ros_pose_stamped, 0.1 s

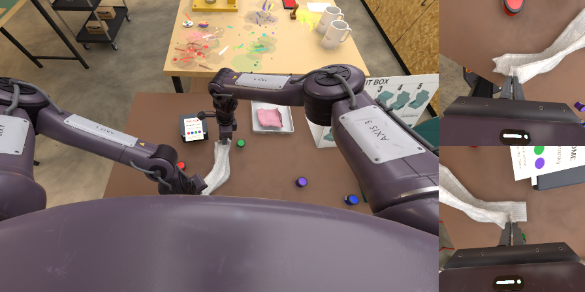R 479 0 74, -17 -2 -98, 98 10 -17, 4. L 256 92 73, 12 -17 -98, 58 -78 21, 4. Base. Camera 119 5 740, 45 2 -89, 5 -100 0
right_pose: {position: {x: 0.4793, y: 0.0003, z: 0.0736}, orientation: {x: -0.667, y: -0.740, z: 0.064, w: 0.059}}
right_gripper: {position: 0.0044}
left_pose: {position: {x: 0.2563, y: 0.0916, z: 0.0726}, orientation: {x: 0.944, y: 0.313, z: 0.030, w: 0.102}}
left_gripper: {position: 0.0035}
base: {forward: 0.0000, left: 0.0000, turn_left: 0.000}

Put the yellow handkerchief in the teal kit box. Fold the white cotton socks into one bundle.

right_pose: {position: {x: 0.4827, y: 0.0064, z: 0.0628}, orientation: {x: -0.667, y: -0.740, z: 0.062, w: 0.059}}
right_gripper: {position: 0.0065}
left_pose: {position: {x: 0.2586, y: 0.0976, z: 0.0619}, orientation: {x: 0.944, y: 0.313, z: 0.030, w: 0.102}}
left_gripper: {position: 0.0061}
